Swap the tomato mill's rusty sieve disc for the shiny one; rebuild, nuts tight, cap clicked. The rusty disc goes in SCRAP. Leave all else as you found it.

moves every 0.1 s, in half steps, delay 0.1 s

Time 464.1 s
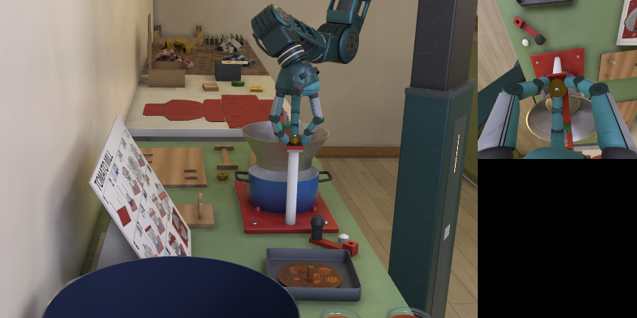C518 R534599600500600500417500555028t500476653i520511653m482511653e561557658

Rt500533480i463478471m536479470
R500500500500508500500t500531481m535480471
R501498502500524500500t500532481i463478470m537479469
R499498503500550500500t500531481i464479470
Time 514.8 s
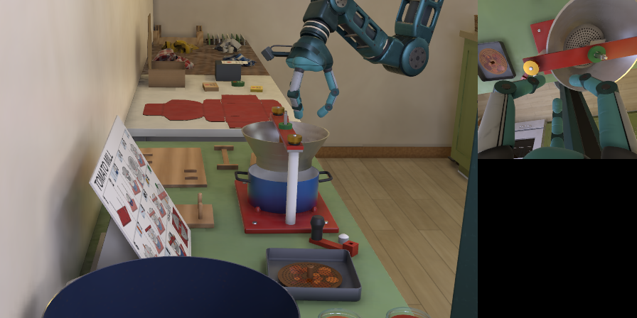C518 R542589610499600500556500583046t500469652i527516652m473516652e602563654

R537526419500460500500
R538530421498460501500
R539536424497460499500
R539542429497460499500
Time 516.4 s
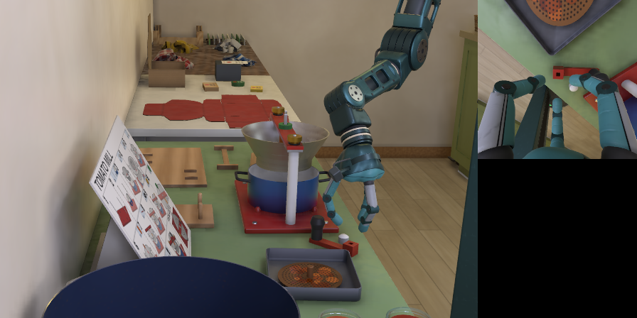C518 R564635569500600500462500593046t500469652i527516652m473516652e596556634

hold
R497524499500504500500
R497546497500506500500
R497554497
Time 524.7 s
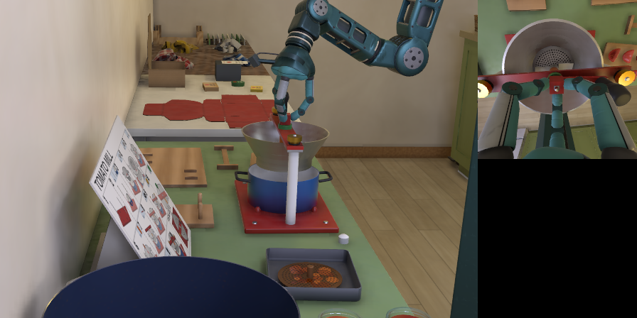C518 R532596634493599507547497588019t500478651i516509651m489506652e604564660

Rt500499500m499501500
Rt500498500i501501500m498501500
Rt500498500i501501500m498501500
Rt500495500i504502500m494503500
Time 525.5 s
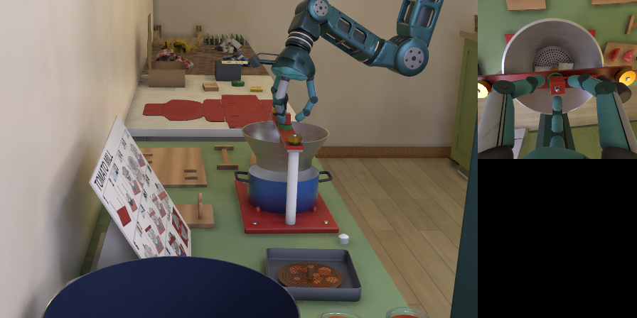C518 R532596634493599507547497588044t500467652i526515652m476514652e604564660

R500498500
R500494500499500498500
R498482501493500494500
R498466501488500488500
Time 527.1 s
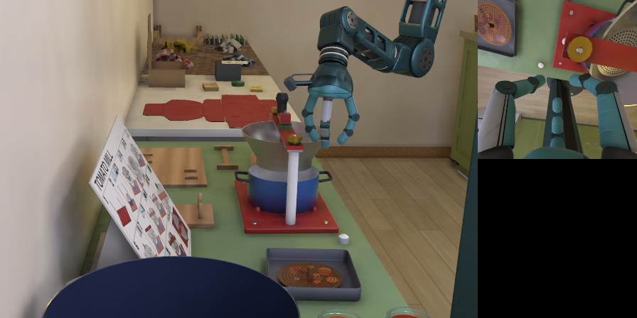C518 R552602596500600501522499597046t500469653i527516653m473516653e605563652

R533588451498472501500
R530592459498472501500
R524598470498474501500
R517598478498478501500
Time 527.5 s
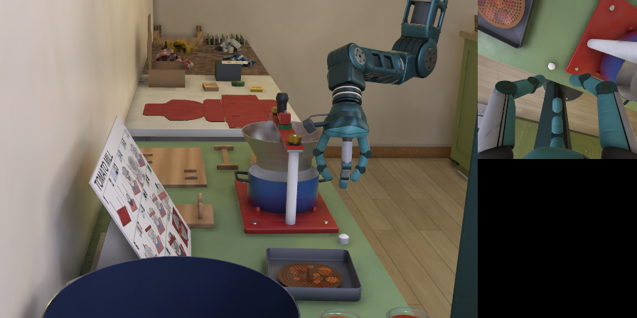C518 R559620586500600501502499600046t500469653i527516653m473516653e606563650

R510590487499484498500
R505574496499490498500
R500544500498494501500
R501518502
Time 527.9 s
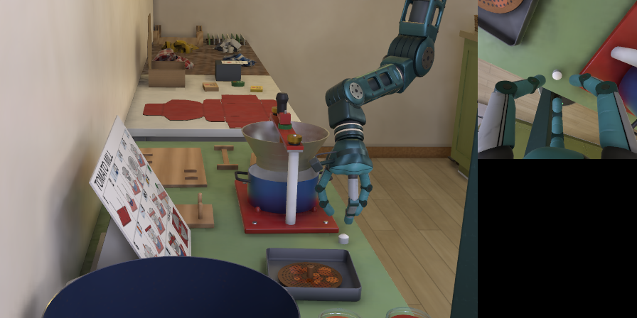C518 R561638583500600501491499600046t500469653i527516653m473516653e604562646

hold
hold
R500520500t500505500i495497500m505497500
R500540500
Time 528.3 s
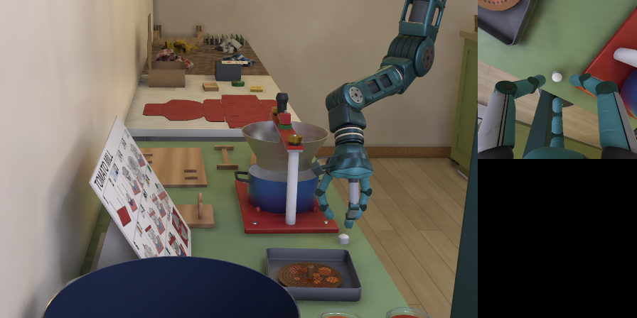C518 R561638583500600500491500600046t500469653i527516653m473516653e604562646

R500546500t500505500i495497500
R500538500t500503499i496498498m504498498
R502530499t500507498i492495497m508495497
R500520500t500501500i499500500m501500500
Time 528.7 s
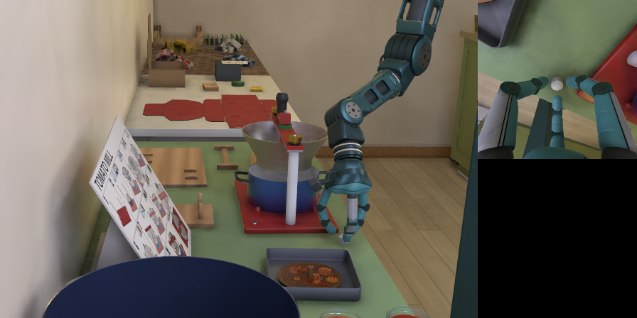C518 R561647583500600500491500600033t500475652i521512652m479512652e601561644

R500510500
hold
R500500500
hold
Rt500503500i498499500m502499500
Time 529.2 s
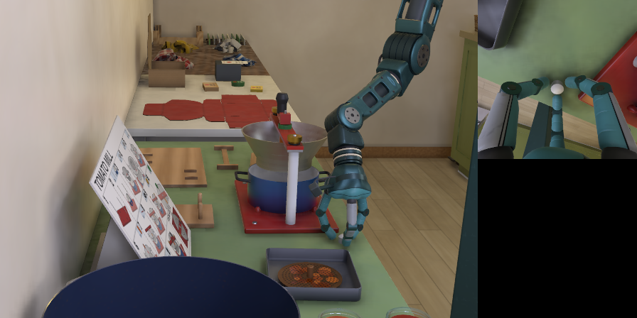C518 R561649583500600500491500600032t500475652i521512652m479512652e600560643

Rt500505500i496498500m504498500
hold
Rt500505500i496498500m504498500
Rt500505500i496498500m504498500
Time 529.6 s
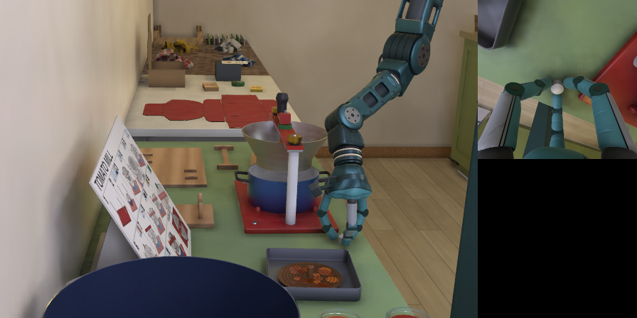C518 R561649583500600500491500600024t500480652i518510652m482510652e600560643

Rt500505500i496498500m504498500
Rt500502500i495497500m504497500
Rt500503498i495497497m505497497
Rt500507496i490494494m510494494
Rt500511494i486492491m514492491
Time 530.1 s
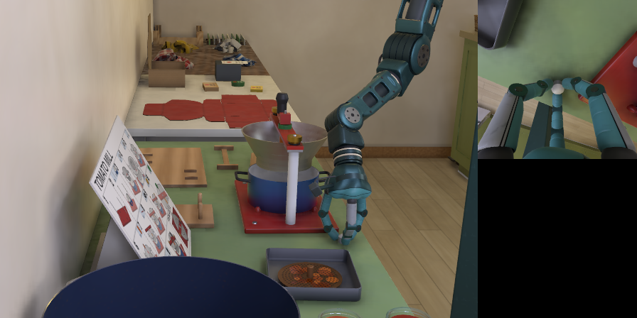C518 R561649583500600500491500600019t500483653i515509653m484509653e600560643

Rm513492493
Ri487493493
hold
hold
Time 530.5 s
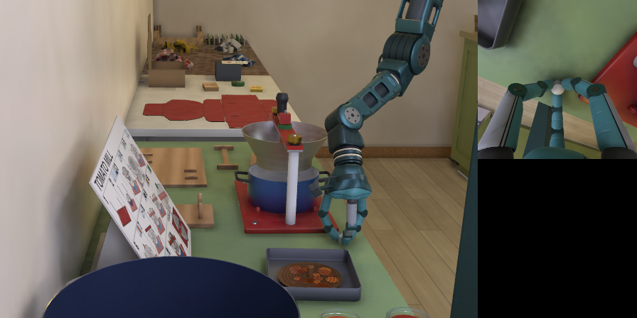C518 R561649583500600500491500600017t500484652i515509652m485508652e600560643

R498472501500504500500t500513493i482490489m517490489
R497442503500506500500t500514493i481489489m519489489
R496416511500512500500i481489488m519489488
R493404518500516500500t500514493
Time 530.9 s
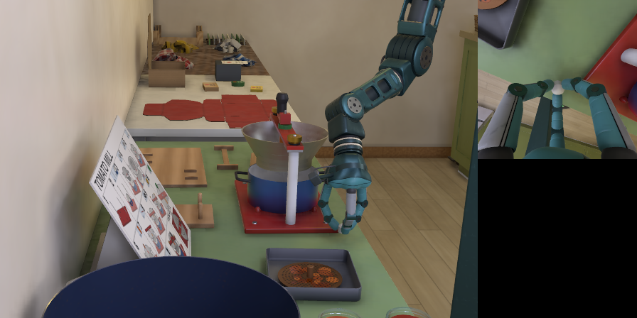C518 R561642584500600500493500600016t500485651i515508652m486508652e602561645

R485398526500520500500
R478400535502522499500
R473406542502524499500
R469410550501524497500
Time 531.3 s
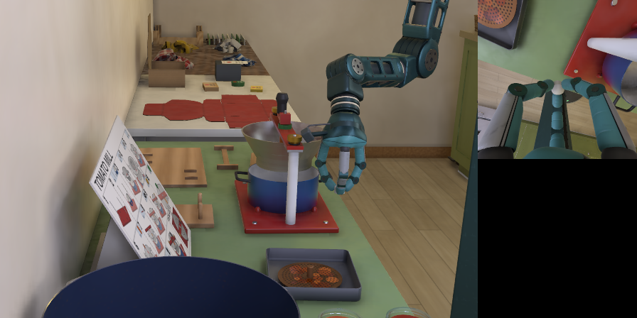C518 R558621590499600500508500600016t500485651i515508652m486508652e607564652

R465414556500524500500
R463420560500524500500
R460424565502522499500
R459428566502522499500
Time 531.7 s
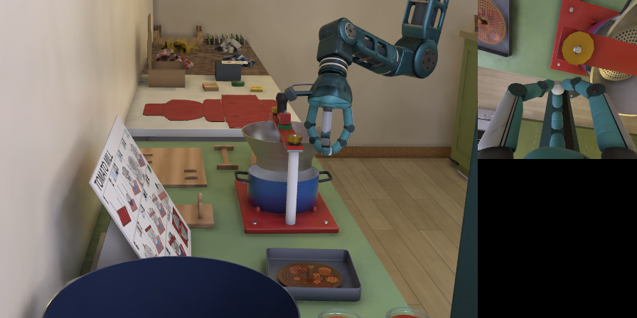C518 R550604601500600499525501597016t500485651i515508652m486508652e608564655

R456432569502520499500
R455436572502518499500
R452440575502514499500
R453444579502512499500
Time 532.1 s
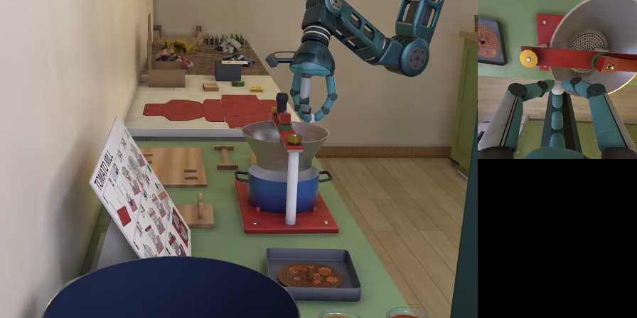C518 R542590616500600500538500592016t500485651i515508652m486508652e603563656

R452452580500504500500
R455462572500496500500
R468486551503488501500
R484506524503486501500
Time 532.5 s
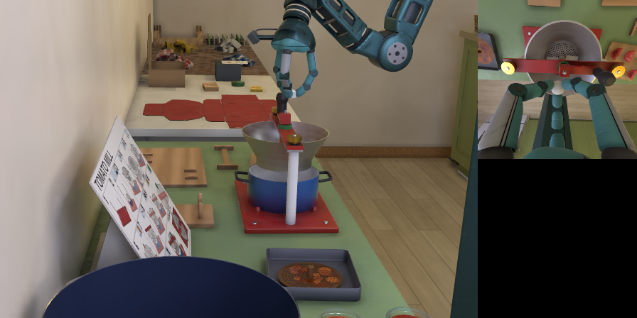C518 R532580632500600499539501592016t500485651i515508652m486508652e593561658

R496512506
hold
hold
hold
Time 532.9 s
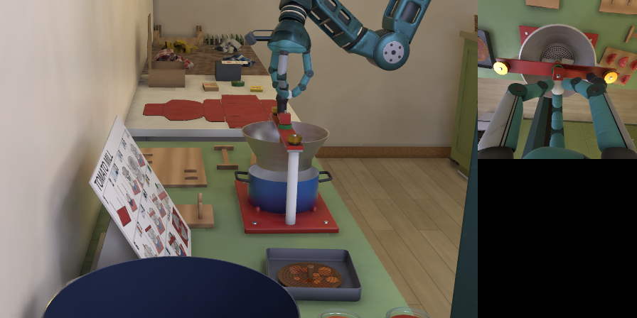C518 R531582633500600500535500594016t500485651i515508652m486508652e592560659

R499518503
R497534503
R496536502
R497526499
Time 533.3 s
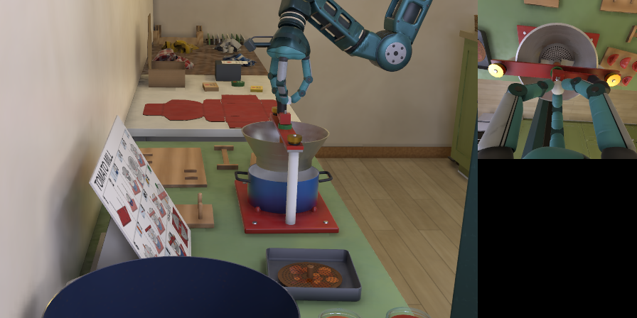C518 R531587634500600500535500594016t500485651i515508652m486508652e594561660

R500518500
R500514500
R500512500
R500512500
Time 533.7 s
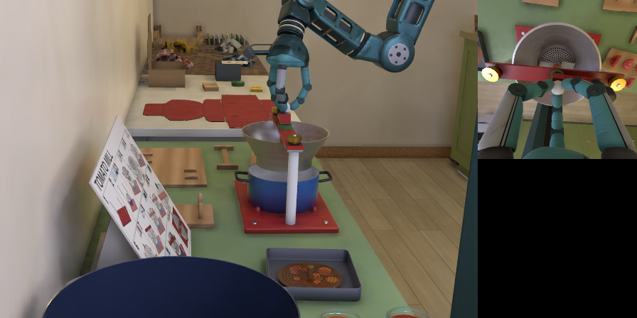C518 R531590634500600500535500594016t500485651i515508652m486508652e595562660

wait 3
Rt500507497i490494495m510494495
Rt500499500i499500500m501500500
Ri501500500m499500500
Rt500499500i501501500m499501500
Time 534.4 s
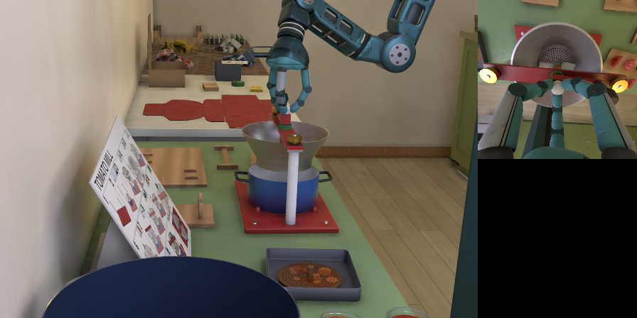C518 R531591634499600500535500594017t500484652i515509652m485509652e596562660

Rt500498500i501501500m498501500
Rt500497500i502501500m498501500
Rt500493500i505503500m494503500
Rm495503500
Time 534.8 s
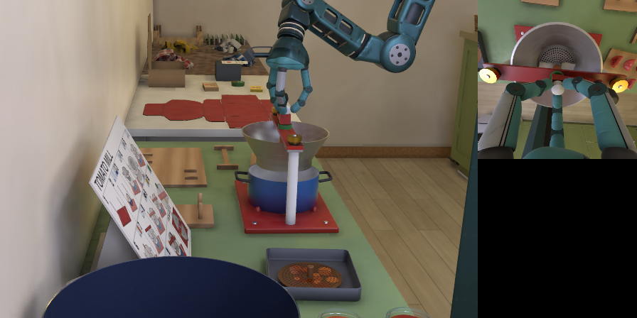C518 R531591634500600500535500594022t500481652i517510652m483510652e596562660

R500500500
hold
hold
R499500503
R499494503
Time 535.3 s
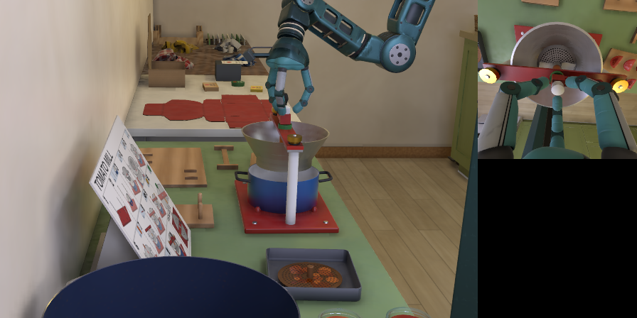C518 R531592634500600500535500594033t500475652i522512652m478513652e596562660

R501482502
R500474500
R500474500
R500480500
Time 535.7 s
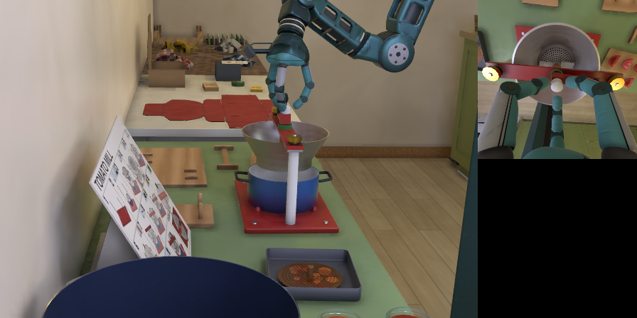C518 R531589634499600500535500594033t500475652i522512652m478513652e595561660

hold
hold
hold
Rt500504500i496498500m504498500
hold
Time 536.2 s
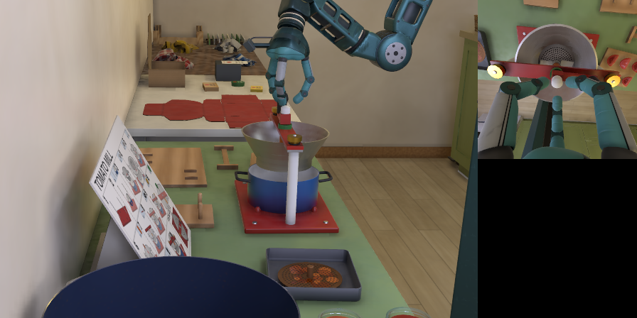C518 R531586634500600500535500594033t500475652i522512652m478513652e594561660

Ri496498500
Rt500504500i496498500m504498500
Ri496498500m504498500
Rt500504500i496498500m504498500
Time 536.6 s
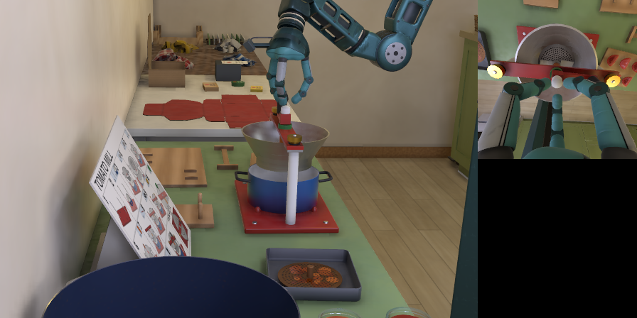C518 R531586634500600500535500594025t500480652i518510652m482510652e594561660

Rt500504501i496498500m504498500
Ri496498500m504498500
Rt500504500i496497500m504498500
Rt500505500i496497500m504498500
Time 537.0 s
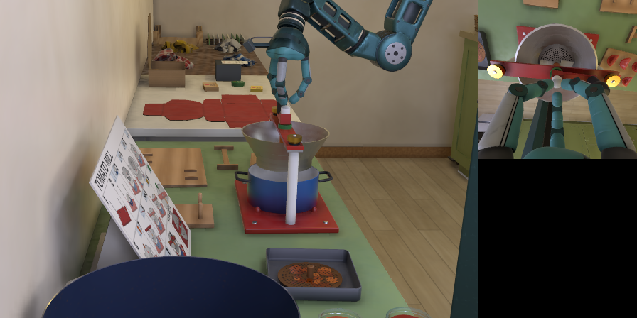C518 R531586634500600500535500594015t500484653i513508653m486508652e594561660

Rt500505500i495497500m504498500
Rt500505500i495497500m504498500
Rt500505500i495497500m504497500
Rt500505500i496497500m504497500
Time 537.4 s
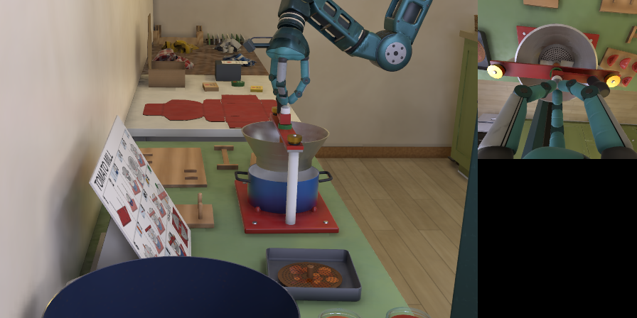C518 R531586634500600500535500594004t500490653i508505653m491505653e594561660

R500502500t500505500m505497500
R500508500t500505497i493496496m506497497
R500514500t500506497i492496496m507496496
R500514500i493496496m506497496
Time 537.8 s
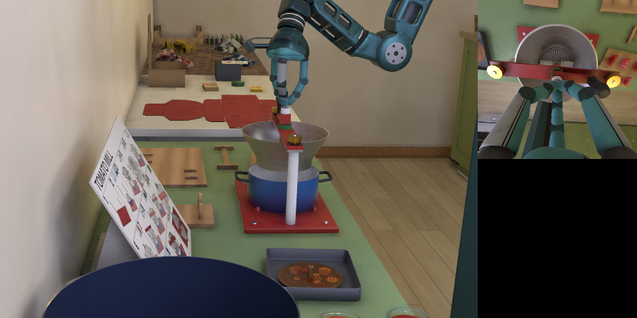C518 R531587634500600500535500594000t500492654i507504654m493504654e594561660

R500514500i492495496m507496496
R500518500t500506497m507496497
R500520500t500508496i489494494m510494495
R500524500
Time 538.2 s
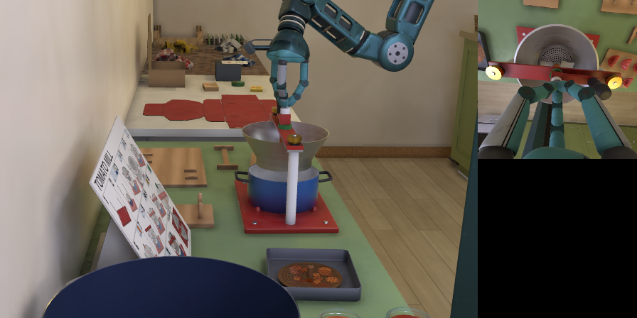C518 R531588634499600500535500594000t500493653i506504654m493504653e594561660

R501526502
hold
hold
hold
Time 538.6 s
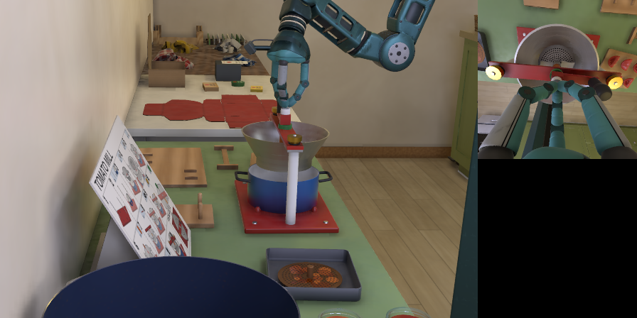C518 R531588634498600500535501594000t500493653i506504654m493504653e595561660

hold
R498518501t500506497i491495495m507496496
R498510501t500496499i501500498m499501498
R498504501t500486499i511507499m489506499
R500496500t500483500i515509500m486508500
